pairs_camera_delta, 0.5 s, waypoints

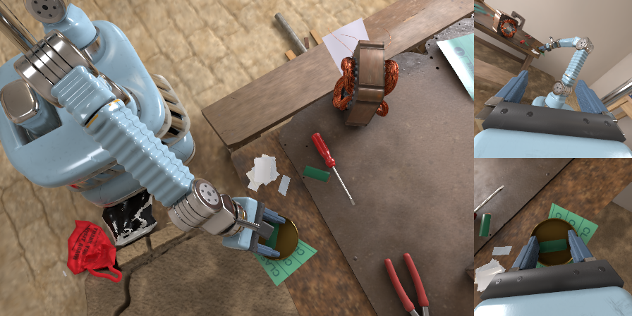R 78 164 762, 67 37 64, -20 92 -32, 59. L -284 -603 880, 34 90 -28, -87 19 -45, 94. Camera 1465, -6 -35 -94

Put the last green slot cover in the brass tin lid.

R: position x=+7 y=-32 z=-30 rotation rx=-0.4 ry=+0.9 rz=+0.2 | L: position x=+0 y=+0 z=+0 rotation rx=+0.0 ry=+0.1 rz=+0.0
